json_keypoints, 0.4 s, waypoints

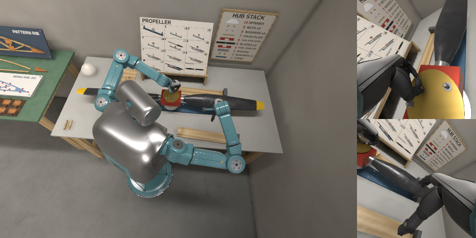R 451 -288 294, 0 0 -100, 97 26 0, 96, tips 15 -22 118, 21 115 118, 4 117 120. L 517 55 169, 0 1 -100, -98 19 0, 2, tips 19 -35 105, 19 -59 108, 7 -45 63. Base. Camera -155 -367 1199, 42 23 -88, 55 -84 4
{"right": {"points": [450.7, -288.4, 413.6, 394.8, -303.2, 293.5, 506.9, -273.1, 293.6], "thumb": [14.8, -22.4, 117.9], "index": [21.0, 115.5, 118.4], "middle": [4.1, 116.7, 119.6]}, "left": {"points": [516.5, 54.4, 289.0, 506.1, 57.1, 169.0, 527.3, 52.9, 169.0], "thumb": [19.2, -35.4, 105.4], "index": [18.7, -58.9, 108.4], "middle": [6.8, -45.1, 62.7]}, "base": [0.0, 0.0, 0.000]}

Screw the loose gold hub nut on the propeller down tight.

{"right": {"points": [450.5, -289.6, 413.3, 394.6, -304.4, 293.2, 506.7, -274.3, 293.4], "thumb": [14.9, -22.6, 117.8]}, "left": {"points": [514.9, 53.2, 288.0, 505.3, 55.3, 167.9, 524.7, 50.7, 168.0], "thumb": [19.1, -51.3, 96.2], "index": [22.0, -39.2, 94.4], "middle": [6.8, -45.2, 62.6]}, "base": [-0.2, 0.0, 0.000]}
